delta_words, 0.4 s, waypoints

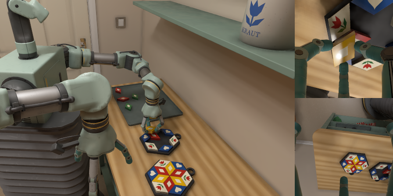R -105 465 402, 0 100 0, 2 0 100, 142, tips 0 -82 147, 71 41 147, -71 41 147. L 43 686 863, 0 100 0, 98 0 -22, 41, tips 0 28 147, 26 -14 147, -24 -14 146. Base. Camera 749, 2 51 86, 100 -4 0

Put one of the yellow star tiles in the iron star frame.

R right 0 L right 10 down 11 near 47 tipaway 0 close 15t500494498i492505497m507503498 B500500500
